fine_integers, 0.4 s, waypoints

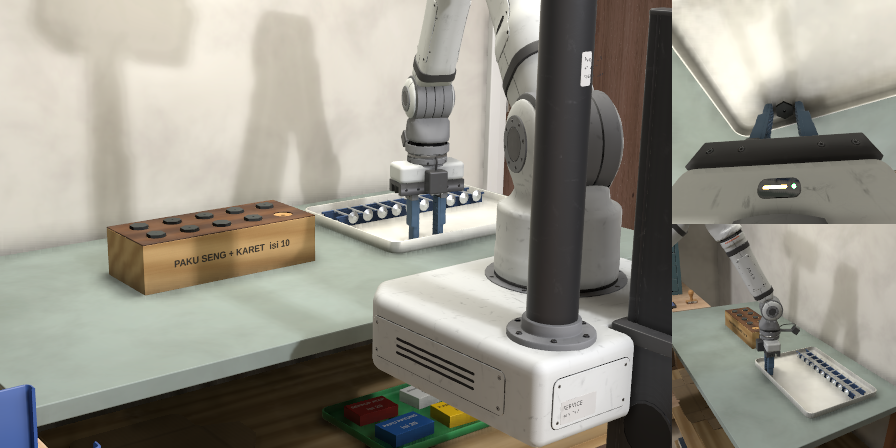R 522 -193 18, -1 0 -100, -26 -96 0, 31. Base. Camera -813 948 506, 78 -56 -26, -58 -81 0
52222,-19292,1807,31116,-4174,-82,3119,0,0,0

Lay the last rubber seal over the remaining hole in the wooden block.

52145,-19256,1782,31116,-4173,-77,1839,16,0,0
